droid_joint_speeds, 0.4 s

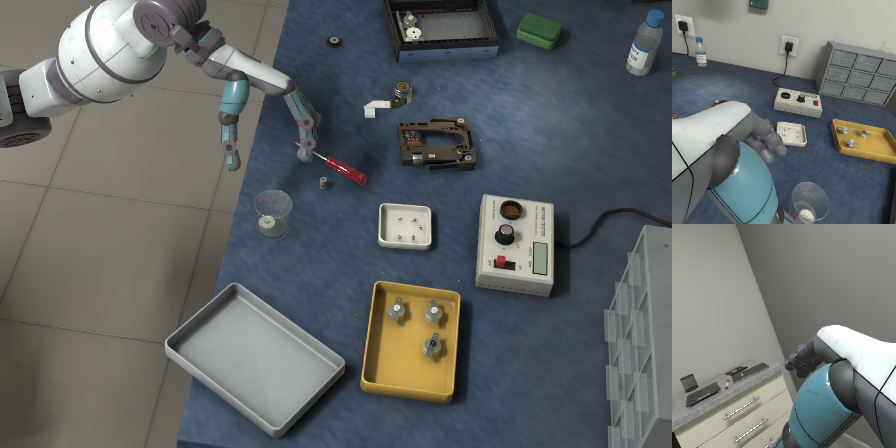R joints 60 32 -1 135 -115 66 -128, 637 -98 267, 13 87 -48, 93 5 35, 119, tips 21 -14 152, 30 130 154, 6 130 155. L joints 4 21 90 132 56 -86 54, 244 746 110, 64 -8 -76, -13 -99 0, 87, tips 21 -4 154, 30 -111 155, 6 -112 154. Torso joints 269. Camera 1332 346 1296, -59 28 -76, 36 93 7

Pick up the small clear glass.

[0.00, 0.00, 0.00, 0.00, 0.00, 0.00, 0.00, 0.00, 0.000, 0.000, 0.000, 0.000, 0.000, 0.000, 0.000, 0.000, 0.000, 0.02, -0.03, -0.07, 0.00, -0.05, 0.04, -0.01, 0.27, 0.000, 0.000, 0.000, 0.000, 0.000, 0.000, 0.000, 0.000, 0.000, 0.000]
